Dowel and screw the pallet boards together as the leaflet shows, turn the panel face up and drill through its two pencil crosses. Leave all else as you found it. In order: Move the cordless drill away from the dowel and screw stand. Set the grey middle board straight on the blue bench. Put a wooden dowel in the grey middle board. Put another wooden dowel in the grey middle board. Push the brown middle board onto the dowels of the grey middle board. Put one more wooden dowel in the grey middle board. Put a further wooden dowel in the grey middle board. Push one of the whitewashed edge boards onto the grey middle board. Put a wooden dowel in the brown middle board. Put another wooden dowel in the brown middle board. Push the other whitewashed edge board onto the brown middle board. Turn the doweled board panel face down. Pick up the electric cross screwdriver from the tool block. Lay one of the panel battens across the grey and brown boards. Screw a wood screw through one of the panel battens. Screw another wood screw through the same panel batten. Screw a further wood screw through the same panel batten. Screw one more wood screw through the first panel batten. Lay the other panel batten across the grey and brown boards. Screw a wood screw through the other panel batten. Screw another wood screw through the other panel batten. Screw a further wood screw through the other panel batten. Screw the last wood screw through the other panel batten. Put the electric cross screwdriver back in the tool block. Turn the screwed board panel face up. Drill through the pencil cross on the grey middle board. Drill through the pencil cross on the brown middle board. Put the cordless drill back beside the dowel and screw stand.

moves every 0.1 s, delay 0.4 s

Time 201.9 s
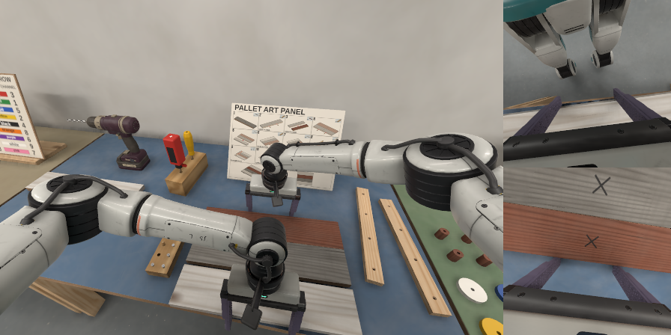C540 R515640358502599514401500515128e563542301 L503640278497597475401500515128e432558299 E500540

hold
hold
R497503489 L502502517504500499500
R497504487496500501500 L503503520505500499500
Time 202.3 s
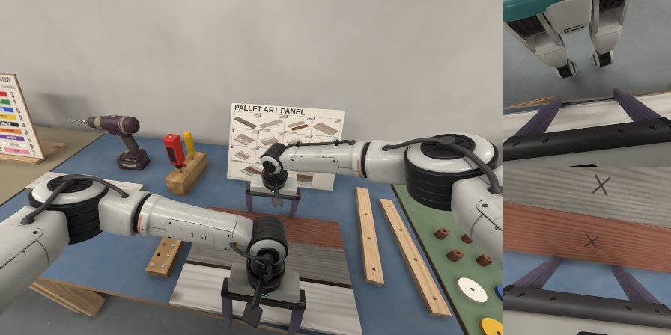C540 R515640358502599514401500515128e564542301 L503640278497597475401500515128e432558299 E500540

R496504485495500501500 L503503523
R495505482 L503504525506499499500
R494505481494500501500 L503505527
R493506479493500501500 L503505529507498499500
R493506479493502501500 L503505530507496499500
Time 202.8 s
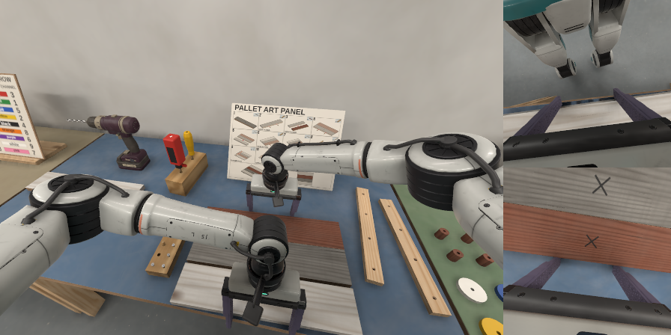C540 R515640358502599514401500515128e564542301 L503640279496597476401500515128e432558299 E500540

R492506479493505501500 L503505530507493499500
R492506479493507501500 L503505530508491499500
R492506479493508501500 L503505530508490499500
R492506479493504501500 L503505530508494499500
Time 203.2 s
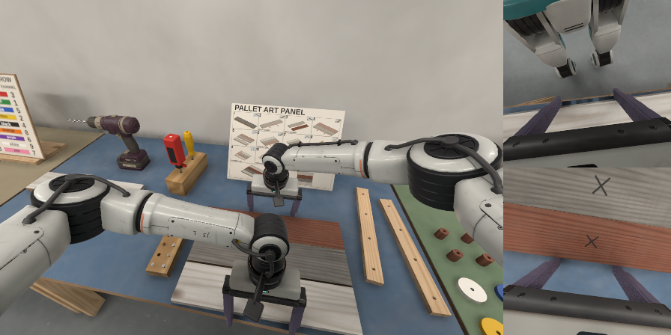C540 R516639358502599514401500515128e565542302 L503640279496597475401500515127e433558299 E500540

R492506479493499501500 L502505530508500499500
R492506478493494501500 L502505529508504499500
R491506477493491501500 L502505527508506499500
R490507477493494501500e498501500 L502504527508502499500
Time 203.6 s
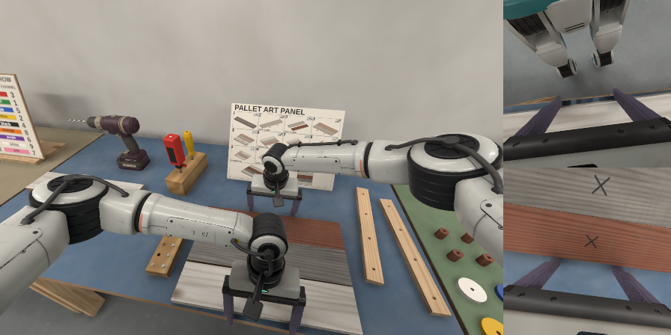C540 R516639358502599515401500516128e565542301 L503640279497597475401501514127e432558299 E500540

R490507477492499501500e495500500 L502504527507497498500
R490506477492504501500 L502504527507493498500
R490506477493507501500 L502504526507490499500
R490506477493503501500 L502503526507494499500
